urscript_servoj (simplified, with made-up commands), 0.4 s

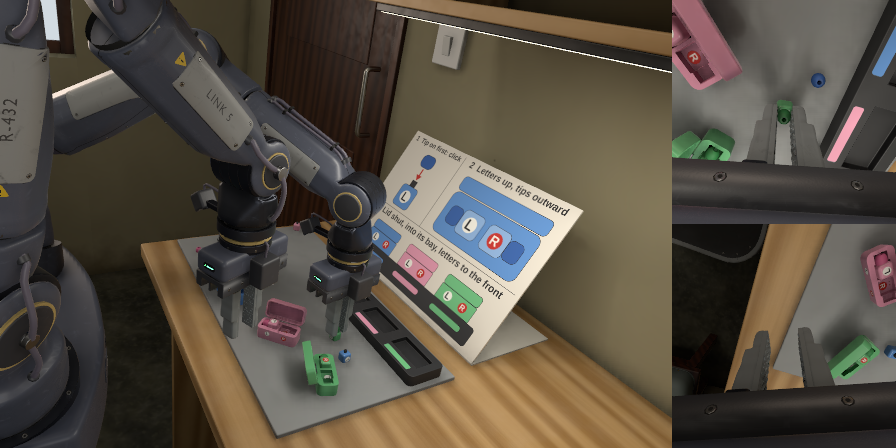R joints -39 15 -27 126 -18 46 91, 332 -165 115, 0 0 -100, 91 42 0, 24. L joints -27 70 16 62 -35 66 -24, 512 -126 36, 0 0 -100, 98 21 0, 11. Torso joints 439. Base. Camera 131 -673 531, 49 76 -43, 87 -48 13
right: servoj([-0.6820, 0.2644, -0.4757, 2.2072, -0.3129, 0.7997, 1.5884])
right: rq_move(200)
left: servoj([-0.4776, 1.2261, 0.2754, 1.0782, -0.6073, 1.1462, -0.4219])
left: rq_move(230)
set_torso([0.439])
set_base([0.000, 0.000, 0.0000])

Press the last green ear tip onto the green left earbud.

right: servoj([-0.6765, 0.2640, -0.4739, 2.2037, -0.3007, 0.7993, 1.5843])
left: servoj([-0.4453, 1.1098, 0.2853, 1.1950, -0.5397, 1.0845, -0.2821])
left: rq_move(252)
set_base([0.000, 0.000, -0.0002])
